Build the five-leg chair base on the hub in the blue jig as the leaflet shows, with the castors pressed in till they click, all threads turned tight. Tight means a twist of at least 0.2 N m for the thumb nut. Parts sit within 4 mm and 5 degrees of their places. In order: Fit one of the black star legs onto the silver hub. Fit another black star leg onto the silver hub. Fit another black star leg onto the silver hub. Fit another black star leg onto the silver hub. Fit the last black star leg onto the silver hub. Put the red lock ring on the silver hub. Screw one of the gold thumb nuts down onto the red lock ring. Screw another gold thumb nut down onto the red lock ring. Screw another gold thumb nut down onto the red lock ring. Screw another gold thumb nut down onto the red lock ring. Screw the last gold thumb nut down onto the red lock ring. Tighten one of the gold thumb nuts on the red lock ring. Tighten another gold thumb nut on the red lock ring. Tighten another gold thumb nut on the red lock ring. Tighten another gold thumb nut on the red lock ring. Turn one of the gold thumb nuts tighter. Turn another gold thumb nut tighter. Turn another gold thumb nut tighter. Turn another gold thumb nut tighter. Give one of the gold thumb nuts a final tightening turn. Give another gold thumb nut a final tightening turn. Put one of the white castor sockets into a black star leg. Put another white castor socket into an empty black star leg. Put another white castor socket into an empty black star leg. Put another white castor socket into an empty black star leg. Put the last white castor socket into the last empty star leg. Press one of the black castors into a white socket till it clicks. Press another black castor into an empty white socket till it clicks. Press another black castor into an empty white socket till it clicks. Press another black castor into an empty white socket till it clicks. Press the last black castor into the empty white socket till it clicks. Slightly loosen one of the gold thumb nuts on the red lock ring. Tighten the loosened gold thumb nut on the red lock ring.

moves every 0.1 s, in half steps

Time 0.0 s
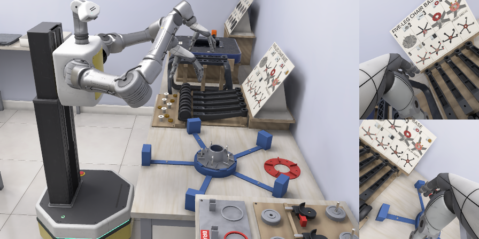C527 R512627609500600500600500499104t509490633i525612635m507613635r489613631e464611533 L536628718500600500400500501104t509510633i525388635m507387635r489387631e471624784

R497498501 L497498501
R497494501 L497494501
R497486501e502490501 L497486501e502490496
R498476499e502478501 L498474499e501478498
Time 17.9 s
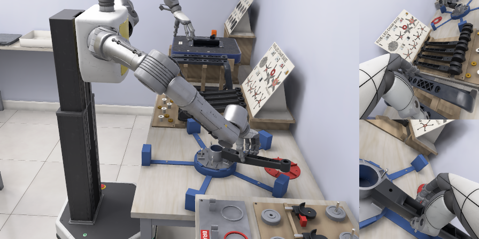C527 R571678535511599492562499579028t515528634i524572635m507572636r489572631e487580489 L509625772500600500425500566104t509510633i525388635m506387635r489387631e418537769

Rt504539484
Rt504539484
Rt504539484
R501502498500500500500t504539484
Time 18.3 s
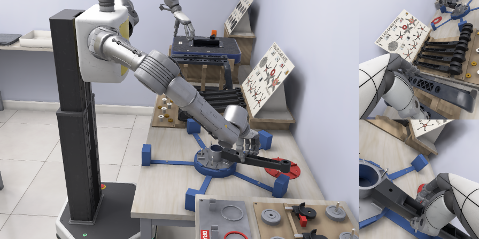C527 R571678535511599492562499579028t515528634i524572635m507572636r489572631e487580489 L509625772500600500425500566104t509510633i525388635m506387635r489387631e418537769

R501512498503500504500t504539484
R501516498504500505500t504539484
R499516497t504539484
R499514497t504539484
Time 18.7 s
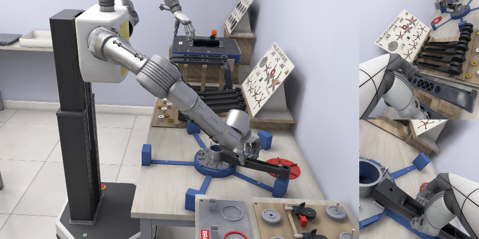C527 R571682534508600494562499579028t515528634i524572635m507572636r489572631e488583489 L510625772500600500425500566104t509510633i525388635m506387635r489387631e418537769

R498512499t504539484
R498514499t504539484i498479493
R500514500500500500500t504539484
R500510500t504539484
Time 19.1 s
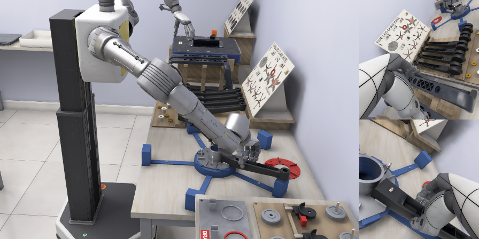C527 R571686534508600495561499579028t515528634i524572635m507572636r489572632e488586490 L510625772500600500425500566104t509510633i525388635m506387635r489387631e418537769

Rt504539484
Rt504539484
Rt504539484r499492497
Rt504539484
R498500499t501521494i499489497m500494498r500496499
Rt500501500i500500501m500499500r501500500
R498498499t500499500i500501500m500501500r501501500
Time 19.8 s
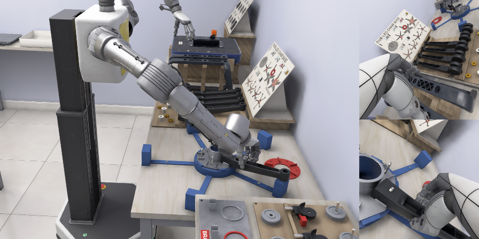C527 R571686534508600495561499579030t515526634i525573636m507573636r489572632e488586490 L509625772500600500425500566104t509510633i525388635m506387635r489387631e418537769

Rr500501500
R498498499t500500499i500501499m500501499r500501500
R498496499m500501500r500501500
R498484499t499496500i500505500m500505500r500505500
R498462499t499495500i500505500m500505500r500506500
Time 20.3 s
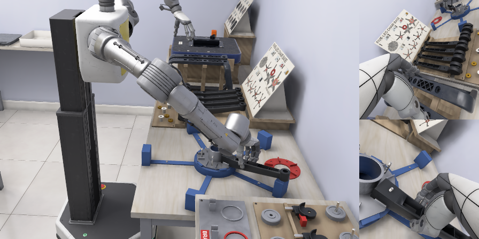C527 R571685534508600494562499579034t514525633i525575635m507575636r489575632e488585490 L510625772500600500425500566104t509510633i525388635m506387635r489387631e418537769

R496438503t499497501
R496418511t500500501i500501500m500501500r499502500
R492418535501496503500t500502500
R488436567501490503500
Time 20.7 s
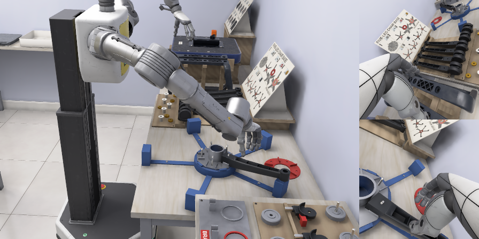C527 R571670538508600495561499579040t514522634i525579635m507579636r489579632e487573490 L509625772500600500425500566104t509510633i525388635m506387635r489387631e418537769

R486462593501486503500
R483484605501486503500
R481496608501486503500
R480498610504484502500
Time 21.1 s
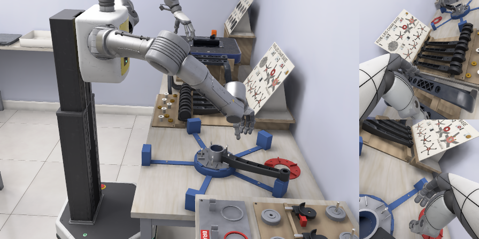C527 R568665559507600496553500585039t514523634i525579635m507579636r488579632e495567496 L510625772500600500425500566104t509510633i525388635m506387635r489387631e418537769

R480498610504484502500
R480498610501484503500
R480498610501484503500
R481498608502486501500
